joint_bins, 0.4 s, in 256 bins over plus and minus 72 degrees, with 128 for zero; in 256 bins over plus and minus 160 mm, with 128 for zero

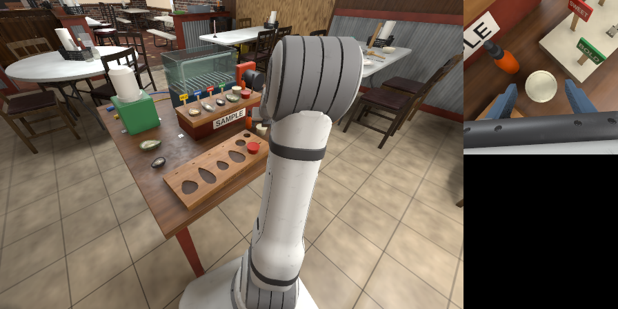R joints 32 13 111 8 22 -12, 559 -294 57, 51 -25 -83, -45 -89 0, 72. Torso joints 261. Base. Camera -1 115 498, 67 -31 -68, -42 -91 0

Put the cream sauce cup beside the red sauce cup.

128 132 128 130 124 126 148 128 128 128 128
